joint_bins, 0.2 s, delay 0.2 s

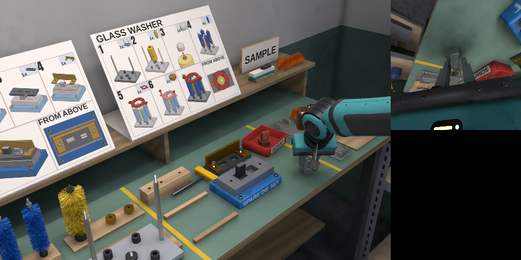R joints 11 -5 121 -20 41 41, 637 -166 37, 36 -30 -88, 64 77 0, 25. Camera 19 713 749, 69 -53 -50, -62 -78 -4

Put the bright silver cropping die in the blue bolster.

128 128 128 128 128 128 0
